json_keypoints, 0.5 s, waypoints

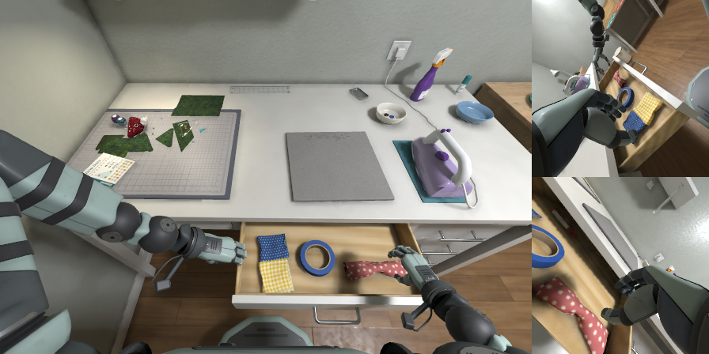R 306 -353 130, 32 1 -95, 94 7 32, 40, tips 13 13 104, 17 66 105, 3 67 106, -11 67 102. L 302 93 185, 8 -9 -99, 1 100 -9, 33, tips 12 -17 104, 17 -63 105, 3 -62 105, -11 -63 102. Base. Head 0 52. Camera 127 -1 753, 61 0 -79, 0 -100 0
{"right": {"points": [267.7, -353.1, 243.4, 277.7, -354.7, 120.1, 334.7, -350.3, 139.4], "thumb": [12.8, 13.3, 104.5], "index": [17.5, 65.7, 105.2], "middle": [3.4, 66.8, 105.5], "ring": [-10.5, 67.0, 102.3]}, "left": {"points": [292.1, 103.5, 303.7, 302.4, 119.3, 182.2, 301.8, 66.2, 186.9], "thumb": [12.3, -16.6, 104.2], "index": [17.5, -62.5, 105.4], "middle": [3.1, -62.4, 105.0], "ring": [-10.5, -62.7, 102.3]}, "base": [0.0, 0.0, 0.000], "head": [0.001, 0.907]}

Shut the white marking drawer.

{"right": {"points": [263.0, -352.9, 245.1, 274.9, -354.4, 122.0, 331.8, -349.9, 142.3], "thumb": [12.8, 12.6, 104.5], "index": [17.5, 64.8, 105.2], "middle": [3.4, 65.7, 105.5], "ring": [-10.5, 65.8, 102.3]}, "left": {"points": [292.7, 112.6, 307.4, 302.9, 128.9, 185.9, 302.2, 75.5, 190.5], "thumb": [12.5, -16.8, 104.2], "index": [17.4, -62.1, 105.3], "middle": [3.2, -61.7, 105.0], "ring": [-10.5, -62.1, 102.2]}, "base": [-0.1, 0.0, 0.000]}
